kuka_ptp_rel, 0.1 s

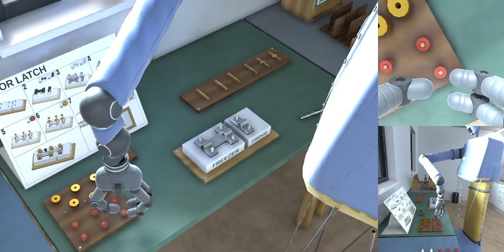R joints 79 -1 -115 92 -66 -12 -33, 578 200 42, 0 1 -100, -81 -59 0, 17, tips 0 -21 159, 15 19 160, -15 19 160. Torso joints 878. Base. Camera 48 766 1111, 36 -61 -71, -86 -52 1

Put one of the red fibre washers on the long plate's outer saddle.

PTP_REL {A1 -0.14, A2 -0.04, A3 -0.08, A4 -0.21, A5 0.11, A6 -0.05, A7 -0.16}
GRIP(17.4)
